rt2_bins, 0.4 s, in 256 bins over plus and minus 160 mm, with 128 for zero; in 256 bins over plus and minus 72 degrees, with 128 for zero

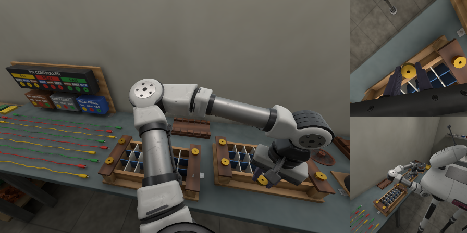R 504 -218 988, 0 0 -100, 41 91 0, 29. Base. Camera 254 14 1409, 77 15 -63, 19 -98 0

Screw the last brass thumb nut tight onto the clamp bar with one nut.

0 128 128 128 128 128 128 255 127 160 128
